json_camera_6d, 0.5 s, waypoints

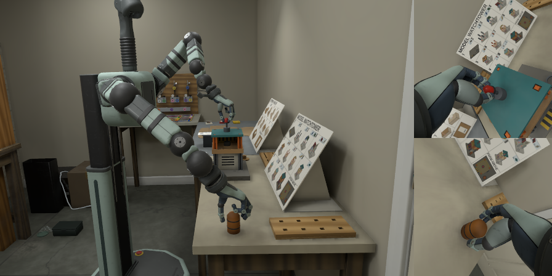R 77 228 902, 3 97 23, 96 -9 25, 52, tips 12 7 105, 20 72 105, 5 71 105, -9 34 55. L 90 -83 1412, 8 97 22, -95 1 30, 12, tips 13 -25 105, 20 -51 106, 5 -49 105, -8 -35 52. Base. Camera 1267, -4 -98 -22
{"right": {"position": [0.077, 0.228, 0.902], "rotation": [-0.263, -0.212, 0.941, 0.964, -0.092, 0.249], "gripper": 0.052, "thumb": [0.012, 0.007, 0.105], "index": [0.020, 0.072, 0.105], "middle": [0.005, 0.071, 0.105], "ring": [-0.009, 0.034, 0.055]}, "left": {"position": [0.090, -0.083, 1.412], "rotation": [-0.294, 0.236, -0.926, -0.953, 0.005, 0.304], "gripper": 0.012, "thumb": [0.013, -0.025, 0.105], "index": [0.020, -0.051, 0.106], "middle": [0.005, -0.049, 0.105], "ring": [-0.008, -0.035, 0.052]}, "base": [0.000, 0.000, 0.000]}

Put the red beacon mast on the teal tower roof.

{"right": {"position": [0.076, 0.228, 0.901], "rotation": [-0.262, -0.212, 0.941, 0.964, -0.091, 0.248], "gripper": 0.036, "thumb": [0.012, 0.014, 0.105], "index": [0.020, 0.063, 0.105], "middle": [0.005, 0.062, 0.105], "ring": [-0.009, 0.034, 0.055]}, "left": {"position": [0.090, -0.083, 1.412], "rotation": [-0.294, 0.237, -0.926, -0.953, 0.006, 0.304], "gripper": 0.015, "thumb": [0.013, -0.024, 0.105], "index": [0.020, -0.052, 0.106], "middle": [0.005, -0.051, 0.105], "ring": [-0.008, -0.035, 0.052]}, "base": [0.000, 0.000, 0.000]}
